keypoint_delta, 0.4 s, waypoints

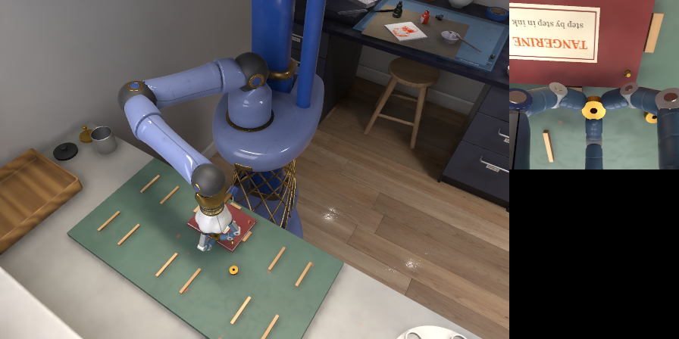R -100 897 543, 0 100 1, 48 1 -88, 18, tips 0 -17 131, 15 8 131, -15 8 131. Base. Camera 949, 0 75 66, 100 0 0

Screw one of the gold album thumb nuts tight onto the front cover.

R533510489508501485497500512t500505497i491496495m508496495 B500500500
